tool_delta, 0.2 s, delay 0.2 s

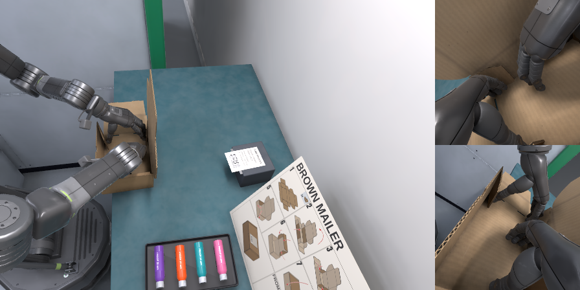R -207 794 506, 0 100 1, -12 -1 99, 80, tips 16 -2 125, 21 93 126, 5 93 125, -13 95 122, -28 95 107. L -246 792 621, 1 100 -5, -98 0 -22, 96, tips 16 11 124, 21 -106 124, 4 -105 125, -13 -107 121, -28 -103 103. Base. Camera 1671, 7 79 61, 100 -9 0

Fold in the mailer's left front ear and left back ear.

R502497509501501500485t500509500i500498500m499500500r500500500l500499501 L458499494501504500499t501503499i500499500m501497499r500500500l499499499 B500500500
